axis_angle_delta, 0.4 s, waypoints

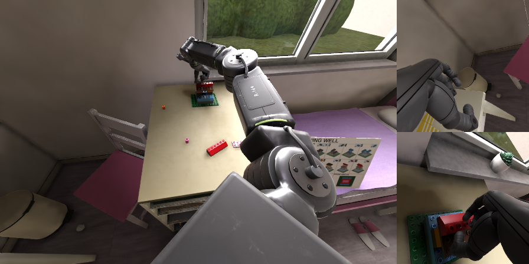R 601 -564 931, -1 9 -100, 8 -99 -9, 12, tips 14 23 90, 14 58 93, 6 37 62, -8 33 56, -18 33 50. L 502 377 987, 0 -1 -100, -100 -10 0, 22, tips 14 -16 90, 13 -63 92, 5 -37 63, -8 -34 55, -18 -33 50. Base. Head -45 48. Camera 109 -56 1293, 47 -48 -74, -71 -71 0

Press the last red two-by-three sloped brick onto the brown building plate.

right position: 0.1 0.0 -0.3; gripper: 1.1; thumb: 0.0 0.0 0.0; index: 0.0 -0.1 -0.2; middle: 0.0 0.0 0.0; ring: 0.0 0.0 -0.1; little: 0.0 0.0 0.0
left position: 0.0 0.0 0.0; gripper: 2.2; thumb: 0.1 0.0 0.0; index: 0.0 0.0 0.0; middle: 0.0 0.0 -0.1; ring: 0.0 0.0 0.0; little: -0.1 0.0 -0.1
base: 0.0 0.0 0.0
head: 0.1 0.0
